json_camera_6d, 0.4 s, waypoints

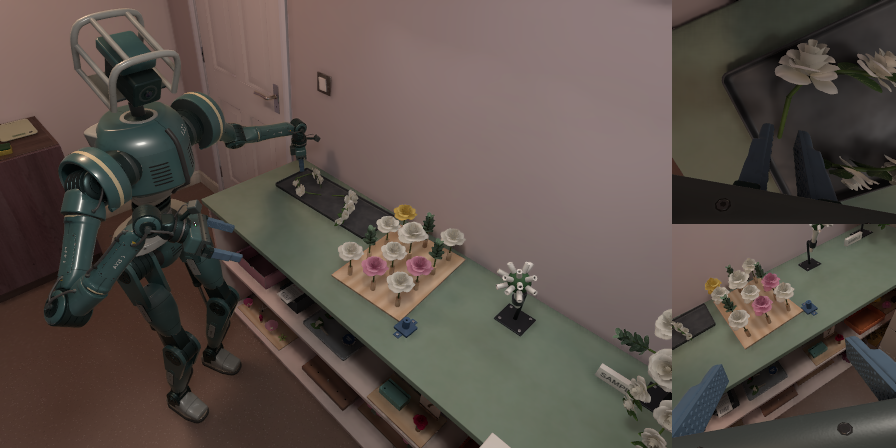R -260 46 1128, 80 25 55, 33 59 -74, 110. L -160 -264 2094, 3 76 65, 16 63 -76, 20. Base. Camera 1147, 2 -79 -61
{"right": {"position": [-0.260, 0.046, 1.128], "rotation": [0.503, -0.772, -0.388, 0.325, 0.585, -0.743], "gripper": 0.110}, "left": {"position": [-0.160, -0.264, 2.094], "rotation": [0.987, -0.122, 0.105, 0.159, 0.634, -0.757], "gripper": 0.020}, "base": [0.000, 0.000, 0.000]}

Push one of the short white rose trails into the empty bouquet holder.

{"right": {"position": [-0.260, 0.046, 1.128], "rotation": [0.504, -0.772, -0.388, 0.325, 0.585, -0.743], "gripper": 0.110}, "left": {"position": [-0.146, -0.247, 2.114], "rotation": [0.981, -0.144, 0.126, 0.190, 0.634, -0.750], "gripper": 0.020}, "base": [0.000, 0.000, 0.000]}
